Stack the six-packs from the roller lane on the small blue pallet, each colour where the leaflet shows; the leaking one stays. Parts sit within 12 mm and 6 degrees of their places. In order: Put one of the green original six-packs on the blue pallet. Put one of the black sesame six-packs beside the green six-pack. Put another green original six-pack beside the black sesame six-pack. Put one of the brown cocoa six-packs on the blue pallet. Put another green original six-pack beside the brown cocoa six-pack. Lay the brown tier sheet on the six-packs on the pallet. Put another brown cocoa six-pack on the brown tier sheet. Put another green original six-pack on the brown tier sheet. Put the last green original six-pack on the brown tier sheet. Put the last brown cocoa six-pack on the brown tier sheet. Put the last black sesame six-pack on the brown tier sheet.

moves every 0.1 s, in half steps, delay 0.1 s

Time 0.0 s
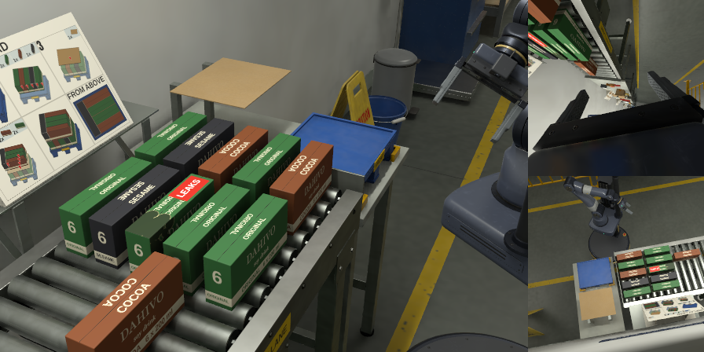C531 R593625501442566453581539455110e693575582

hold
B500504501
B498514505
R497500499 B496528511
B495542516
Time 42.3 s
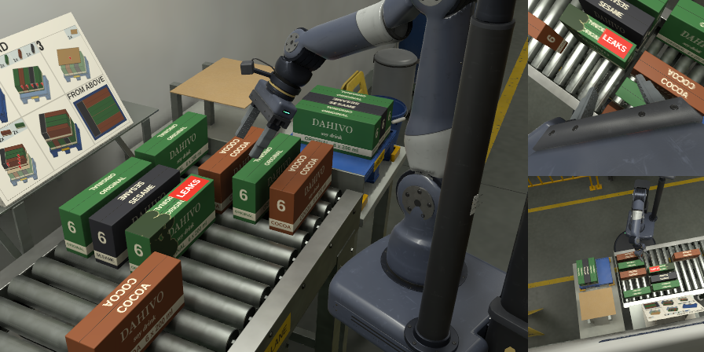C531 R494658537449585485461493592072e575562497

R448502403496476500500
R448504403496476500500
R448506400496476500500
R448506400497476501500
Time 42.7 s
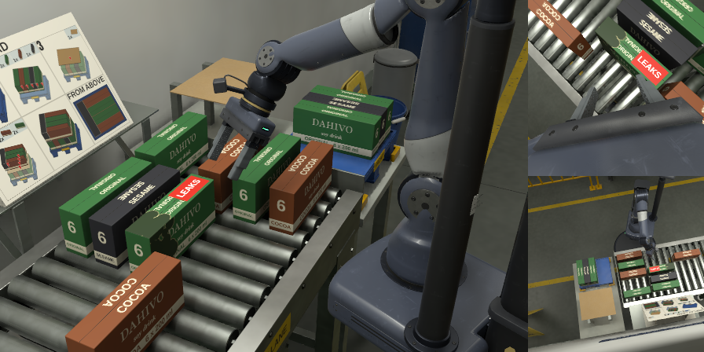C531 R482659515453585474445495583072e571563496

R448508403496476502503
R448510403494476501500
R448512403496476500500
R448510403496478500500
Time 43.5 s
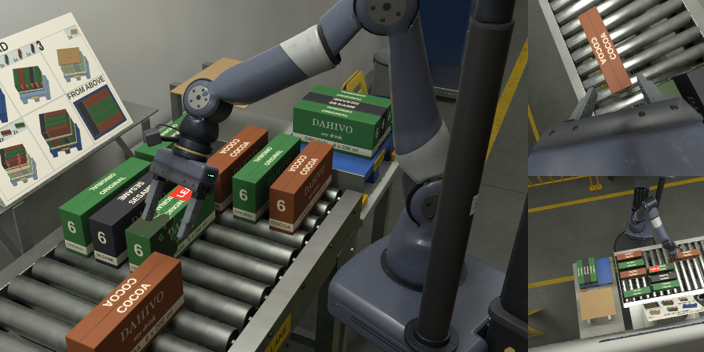C531 R459664471468584456419500559075e549568492

R453512410494478501500
R470506443
R489502481499496502500
hold
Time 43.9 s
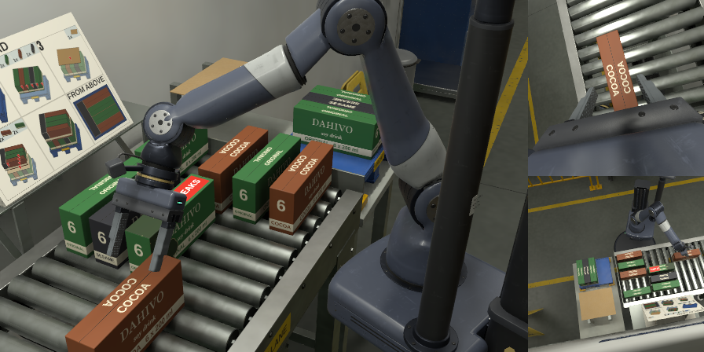C531 R450667453475583450411501546075e538573487

hold
hold
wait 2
R501498503
hold
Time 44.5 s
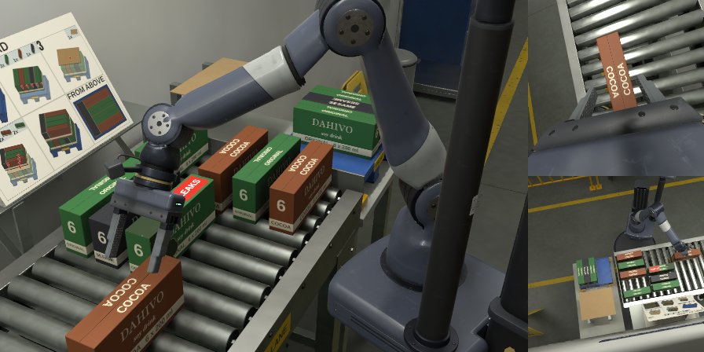C531 R450667453474582450411500546075e538574487

hold
hold
R496534491
R490568482
R489582476
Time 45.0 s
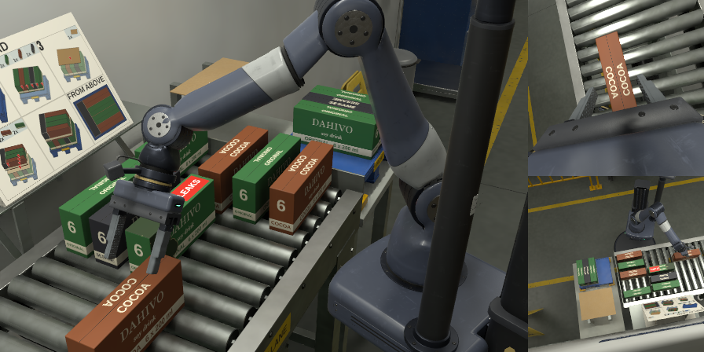C531 R449670452474582450411500546075e536575487

R491578477
R495560485
R500534496
R503514502500500500500
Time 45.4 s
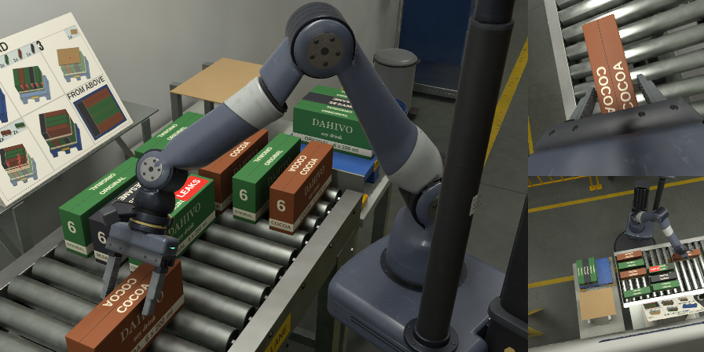C531 R447686448474582450411500546075e526582484

hold
hold
R503498499500500500460
R503498499500500500460
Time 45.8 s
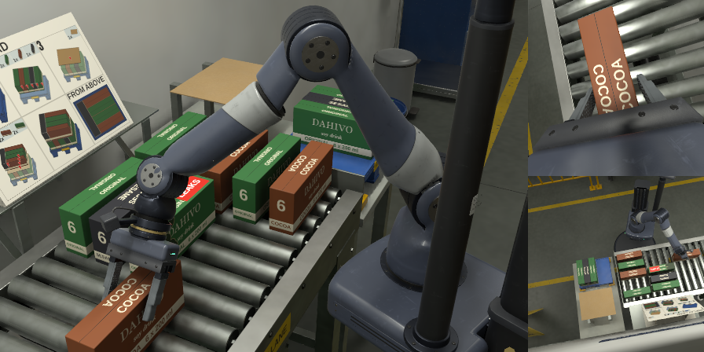C531 R447688448474583450411500546075e525583484

R502498501500500500460
R502498501500500500460
R502498501500500500490
R502498501500500500490
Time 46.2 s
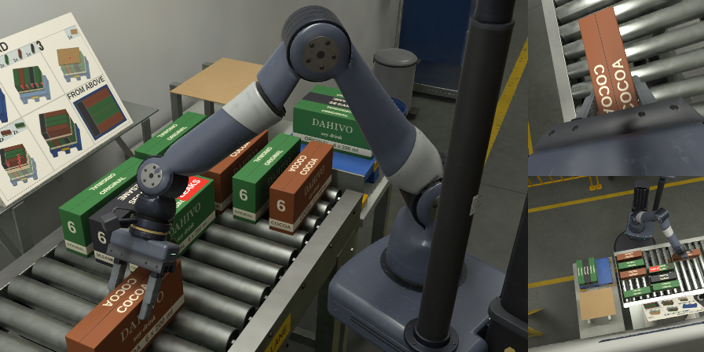C531 R447688448474583450411500546058e525583484

R502492501500500500490
R502456501
R502414501
R499386502
R501380503
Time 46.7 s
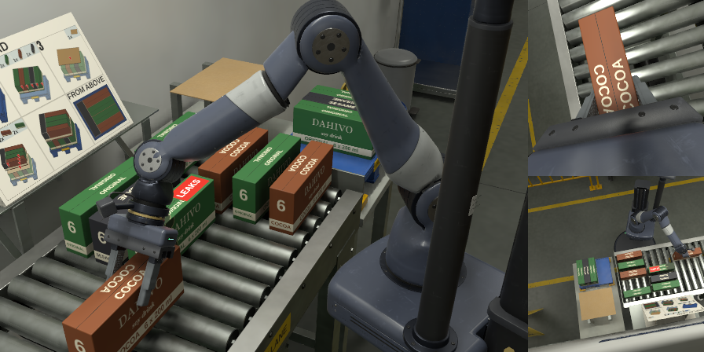C531 R447678448475583450411501546058e529580484

R501384503
R502394501
R500430500
R500468500
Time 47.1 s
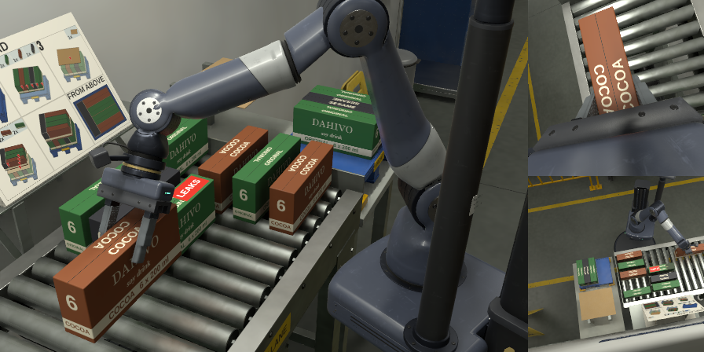C531 R447657448475583450411501546058e538573485

hold
hold
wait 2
R504490500
hold
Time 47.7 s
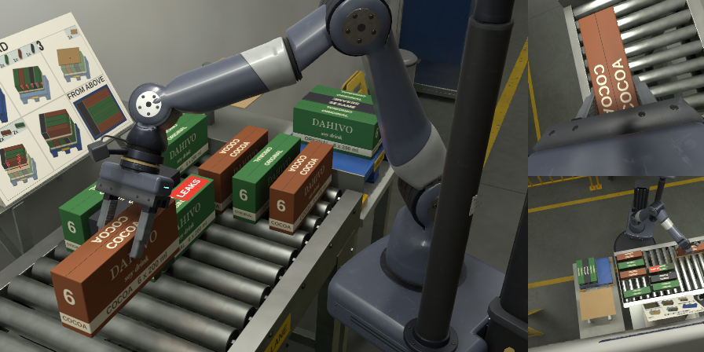C531 R447656448475583450411501546058e539573485

R504490500
R503490502
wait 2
R526492545499512502500
R547492587501524503500
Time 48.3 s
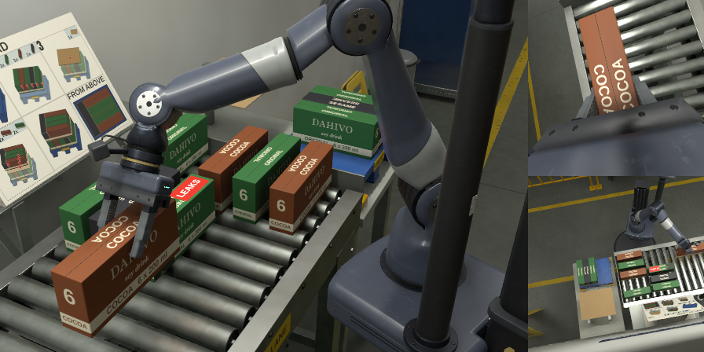C531 R447656448475583450411501546058e540573485

R557490603503526502500
R556490602503526499500
R554494601502526501500
R555494604503526502500
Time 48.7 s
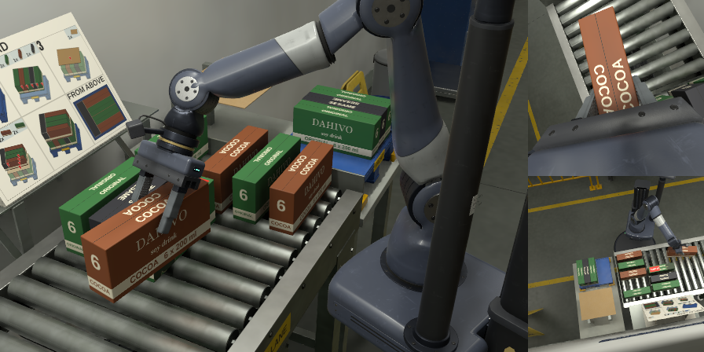C531 R457655468465583457421499562058e553567491

R556494602504526500500
R556492602502526501500
R555492599502526501500
R556492602503526502500
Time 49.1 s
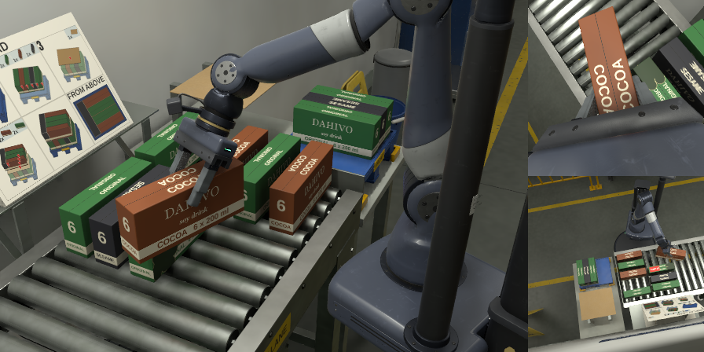C531 R469655490457584466435497576058e566563493

R554494601503526502500
R554494601504526500500
R555494599504526500500
R556492602503526502500
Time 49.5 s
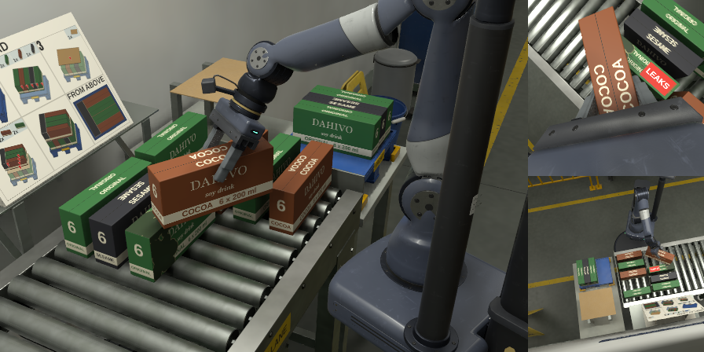C531 R480655512451584478452494587058e575562493

R556494602502526501500
R557492603503528502500
R557494600503526502500
R556494602504526500500
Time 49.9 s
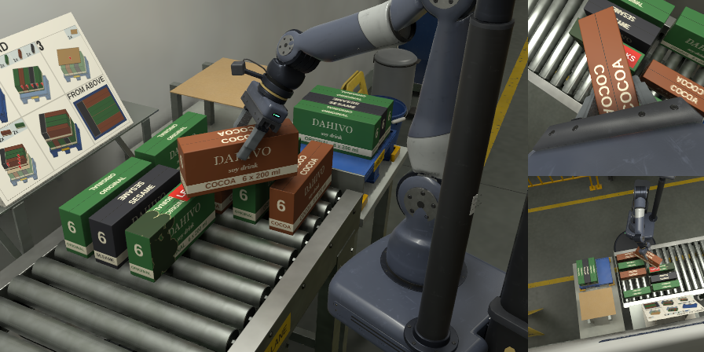C531 R490655531447584489468493594058e579562493

R556494602504526500500
R556492602503526502500
R557492600503526502500
R557492603504528500500
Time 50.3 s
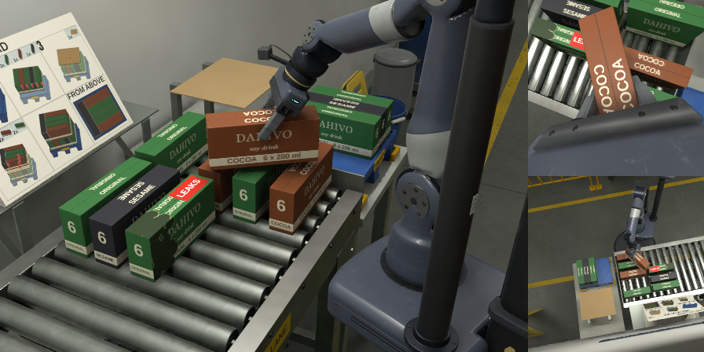C531 R503655556445584503490490599058e578562496

R557494603504528500500
R557492603503528502500
R559492602503526502500
R557492600504526500500
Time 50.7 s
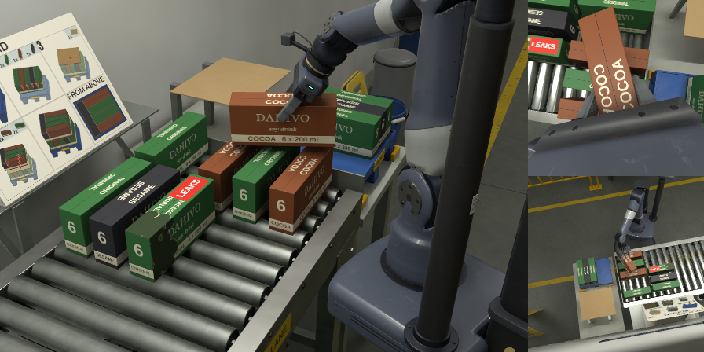C531 R516655579447583516511488599058e577563503

R559494602504528500500
R556496598503526502500
R556508595503524502500
R553524591504522500500
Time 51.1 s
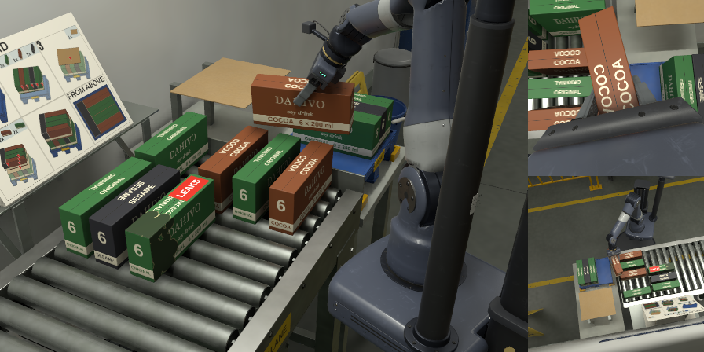C531 R526656598450583527528486595058e576565513

R546542577504518500500
R540556564503512502500
R534570550502508501500
R529578544502506501500
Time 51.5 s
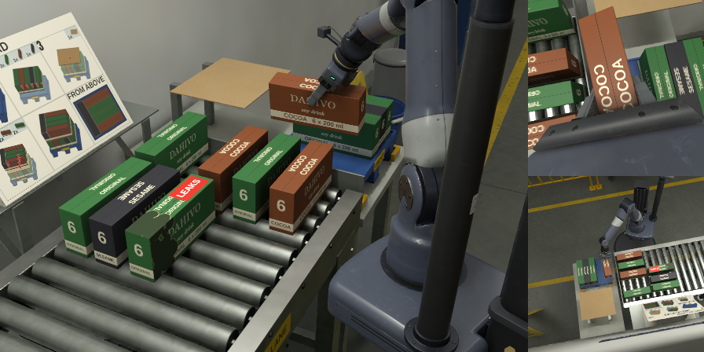C531 R537666618454581536542484589058e576570528

R522578536501504498500
R521572530501504498500
R517564522
R513554513
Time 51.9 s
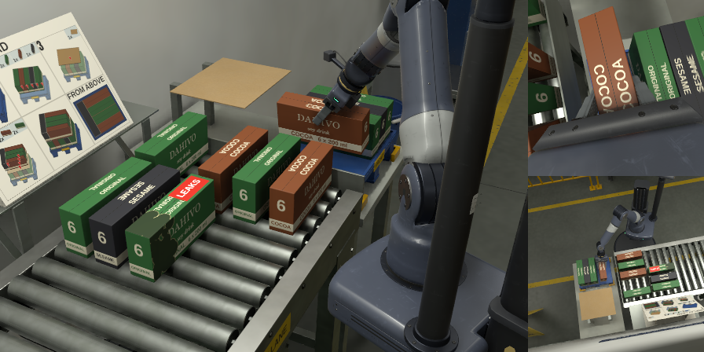C531 R542685627456581538545484588058e576579543

R509542508
R507526504
R504510500
hold
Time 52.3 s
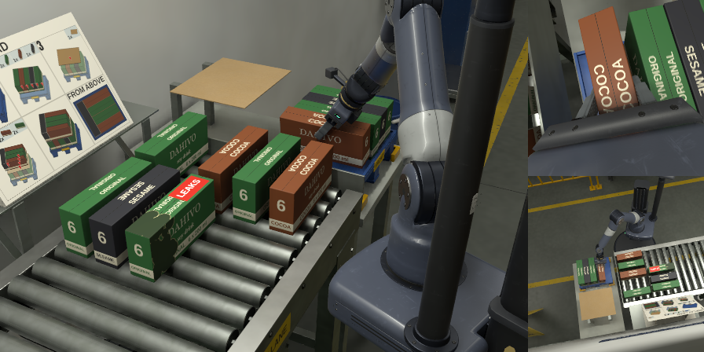C531 R544696630456582538546484587058e576585551

hold
R499500497503500499510
R501500498503500499505
hold
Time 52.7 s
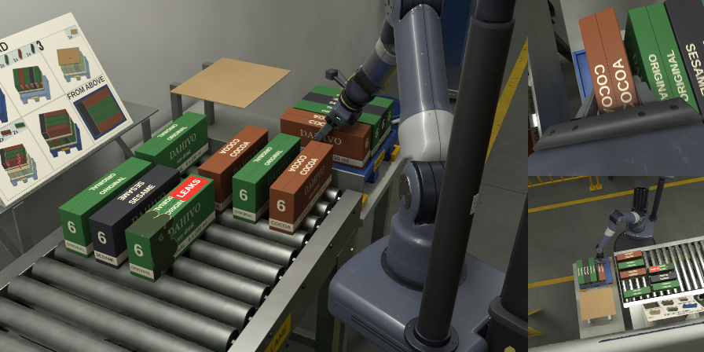C531 R544696631456581539546483587063e576586551

R500502496
hold
hold
R500476496
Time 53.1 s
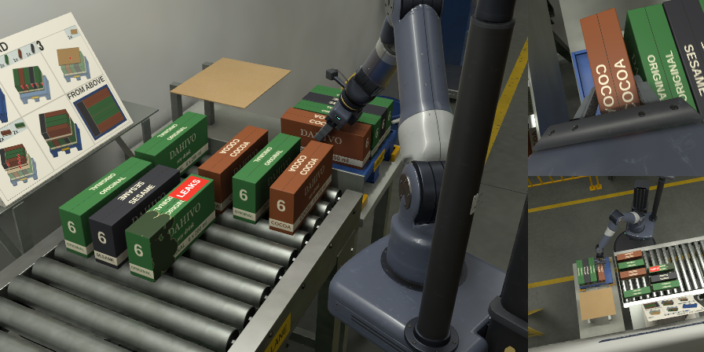C531 R545696631456581539546483587063e576586551

R500450496497500501500
R500436496
R499432494
R487422487498496499500
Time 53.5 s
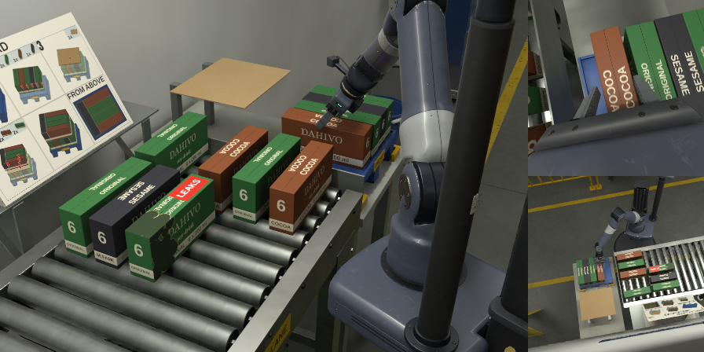C531 R545687631456581538546484587063e577582546

R472422477498488499500
R447432461498480499500
R426448445497474501500
R417454437496470500500
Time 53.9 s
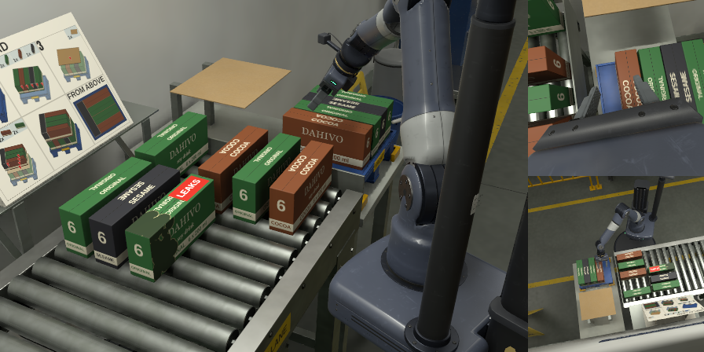C531 R536670624453582532536484592063e576575537

R415458436496468500500
R413466435496468500500
R410474433496466500500
R412482434496466500500
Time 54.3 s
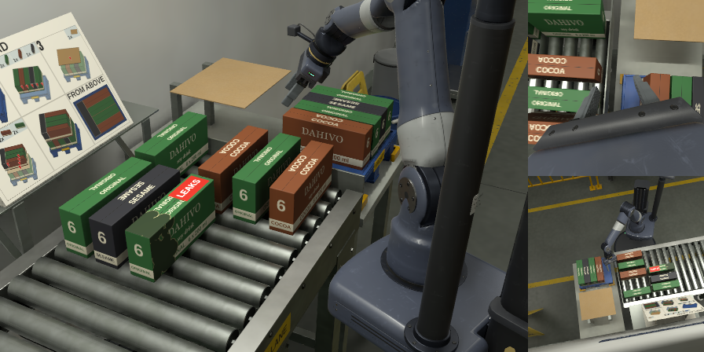C531 R516662610448583518513487598063e571572529

R413488432496466500500
R411494431496466500500
R411496431496466502500
R411498431494468501500
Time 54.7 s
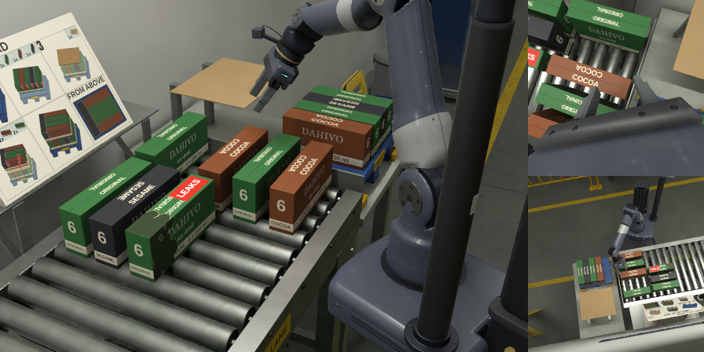C531 R496660595446584501487490599063e564572527

R413500432496468500500
R413504432496466500500
R411504431496466500500
R412506430496466500500
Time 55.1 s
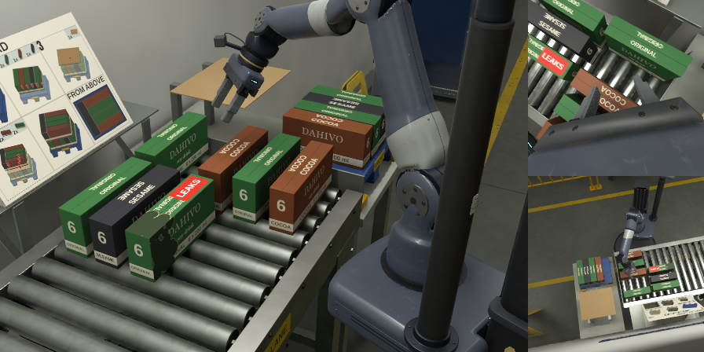C531 R476660580448584485462494592063e555575528

R415506432496468502500
R413508432494466501500
R414508433496466500500
R415510432496466500500
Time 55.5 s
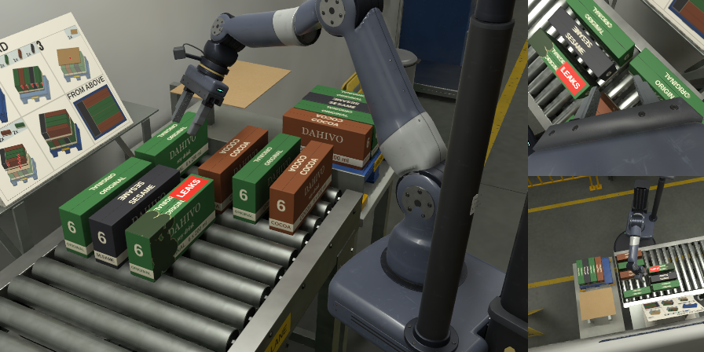C531 R459662567453584471443496582063e543581529

R417510433496468500500
R414512433496468500500
R416510434496468502500
R418510436496468502500
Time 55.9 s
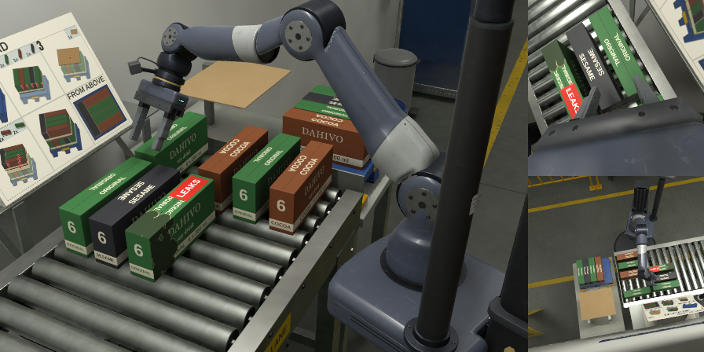C531 R437665550465583457422500562063e527592529

R423508439496470500500
R455504462497482501500
R487500487499494502500
hold
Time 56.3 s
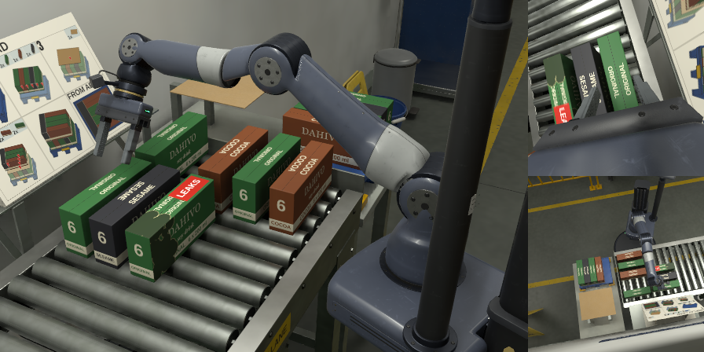C531 R424667540474582449412501547063e513608529

hold
hold
hold
R495532492
R489566484
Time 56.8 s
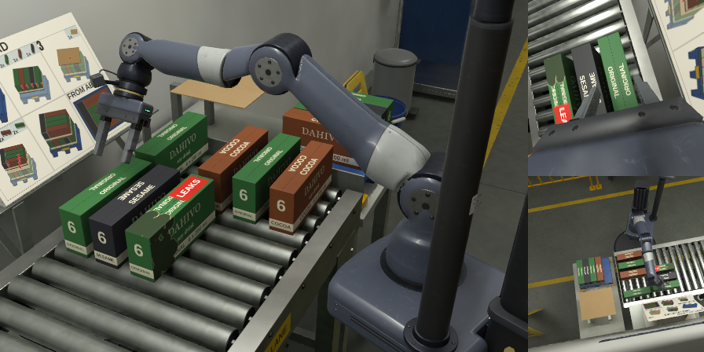C531 R424667540473582449412501547063e513608529

R486584477
R489578476
R496558483
R500532496
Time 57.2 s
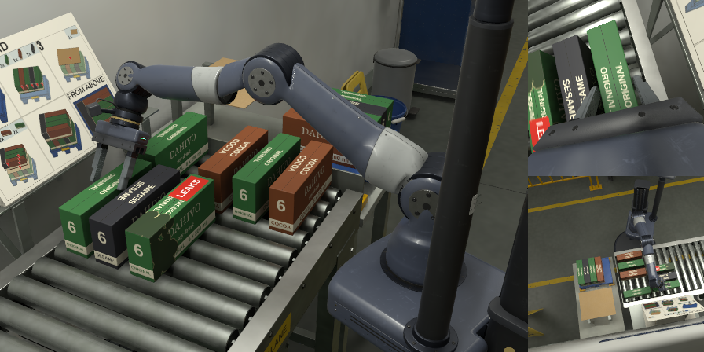C531 R421684536474582449412501547063e509614528

R503514499
hold
hold
R503496499500500500460
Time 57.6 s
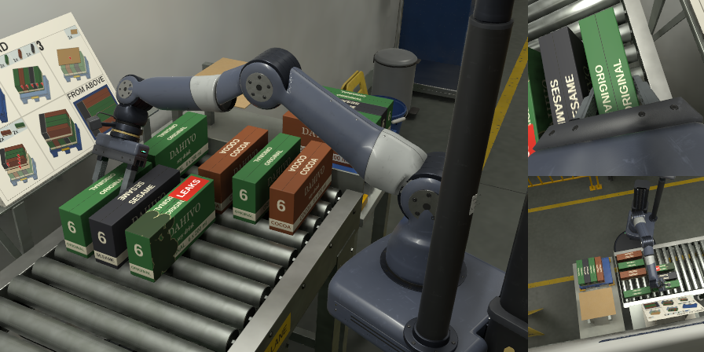C531 R421688535473582449412501547063e509615528

R503496499500500500460
R503498499500500500460
R503498499500500500490
R503490499500500500490
R502456501500500500490
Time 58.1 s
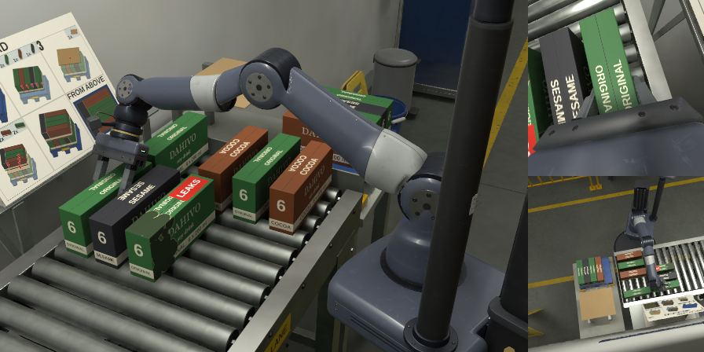C531 R420688535473582449412501547058e509615528

R503414499
R502386501
R505378503
R504384505
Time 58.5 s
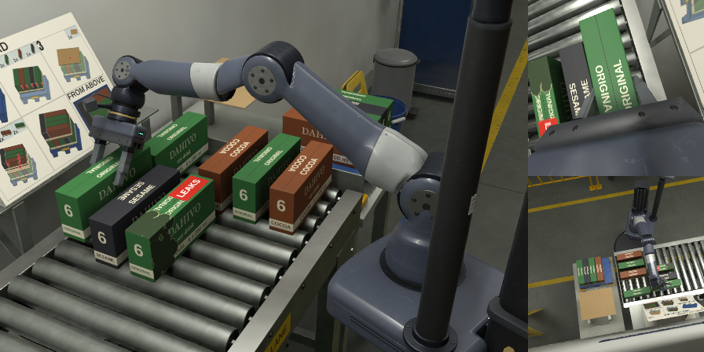C531 R420675535474582450412501547058e511611527

R502394501
R503438499
R503474499
hold
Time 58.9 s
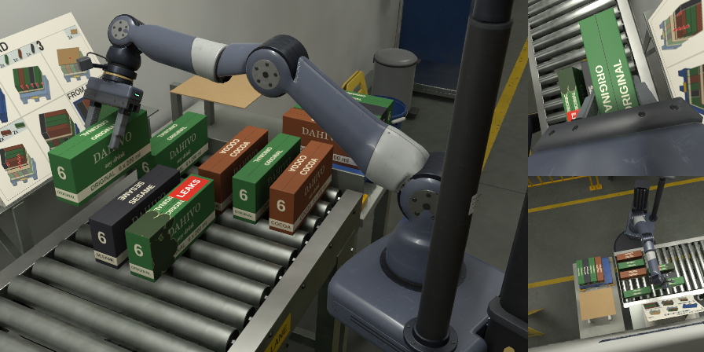C531 R421656535474582450412501547058e512608526

hold
R504492500499500502500
hold
R520478510499506502500
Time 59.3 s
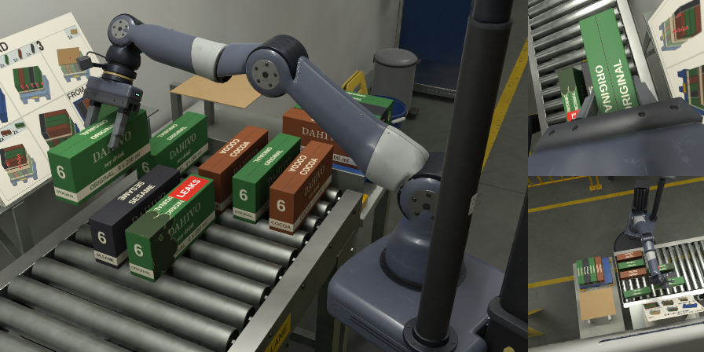C531 R420656535474582449412501547058e512608526

R544454528502516501500
R568448546504524500500
R585468557504530500500
R592488561503532502500
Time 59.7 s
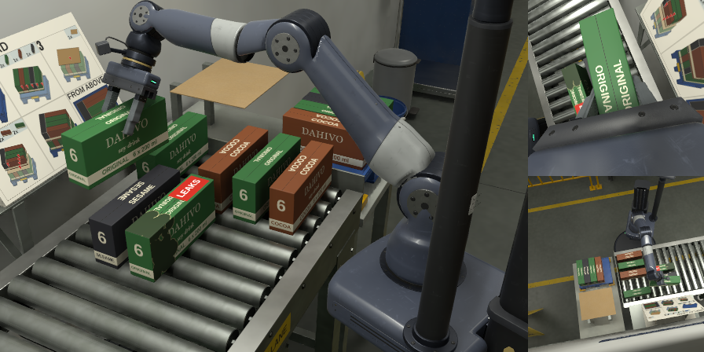C531 R430650542466583455419499559058e521596525

R593490562503534502500
R595490563504534500500
R592490561504532500500
R592492561503534502500
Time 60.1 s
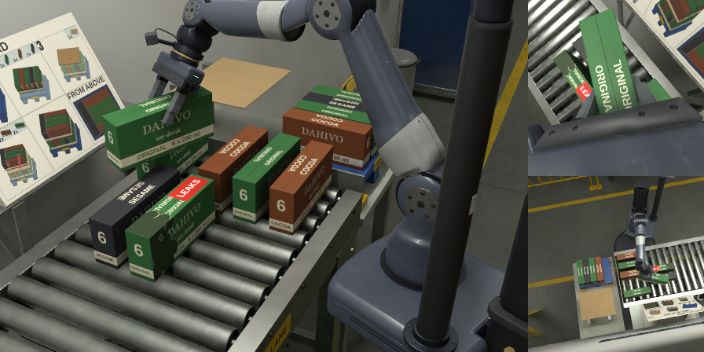C531 R450650556455584468438496578058e539580523

R593490562503534502500
R597490564504534500500
R595490563504534500500
R593492562503534502500
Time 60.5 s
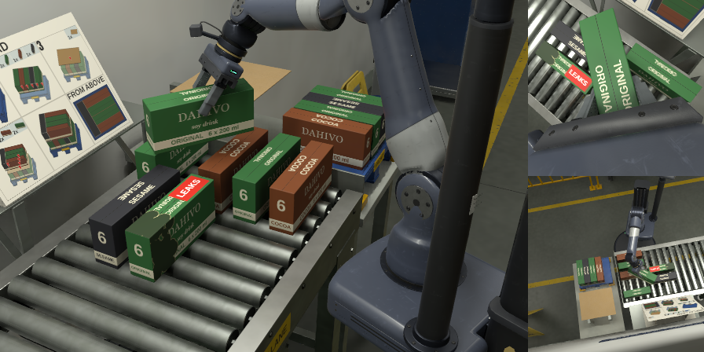C531 R470649570448584484461493592058e553572520

R593490562503534502500
R593490562504534500500
R593490562504534500500
R595492563505534503500
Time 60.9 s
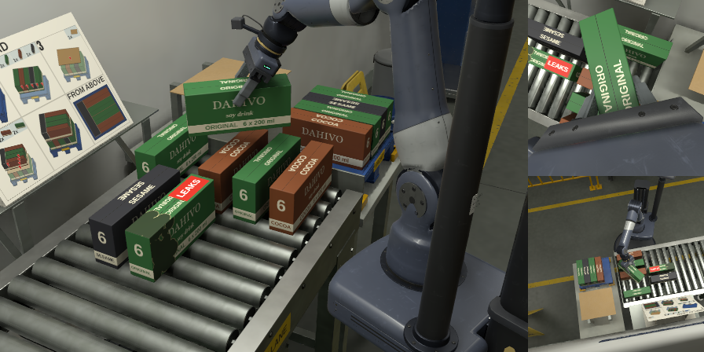C531 R490649583445584501487490599058e564568517

R597492564505534503500
R593496562503534502500
R592502561504534500500
R587518558506532502500
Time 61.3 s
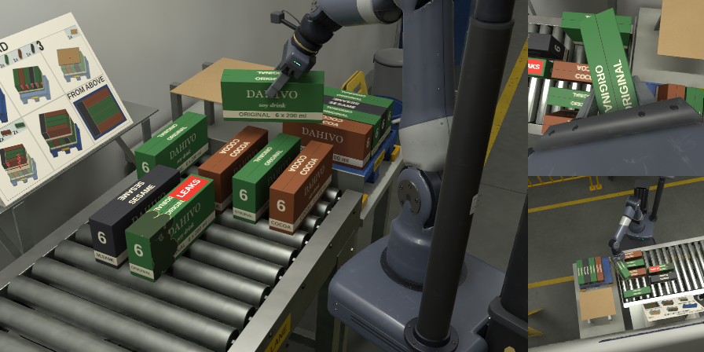C531 R511650597446582518514487598058e571566515

R577536550505528503500
R567556543503526502500
R552568533503520499500
R540576526503516499500
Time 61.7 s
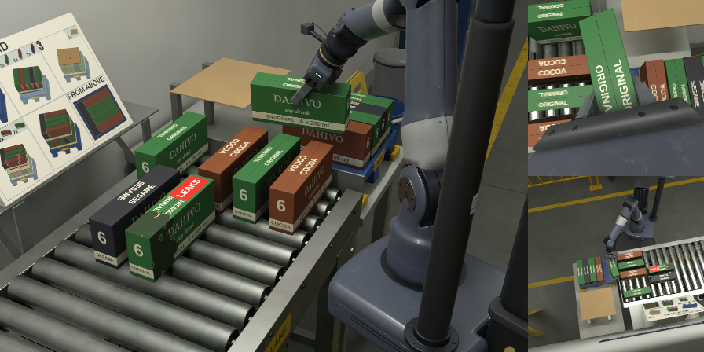C531 R526661608451581532534484593058e574567519

R536580521502514501500
R533578519500512500500
R530578519500510500500
R524570518502506501500
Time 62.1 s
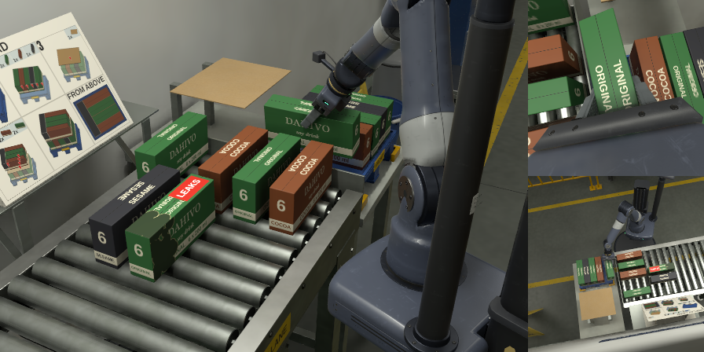C531 R534680613455581537544484588058e574572530

R517558514
R511548509501502498500
R506536506
R503518502
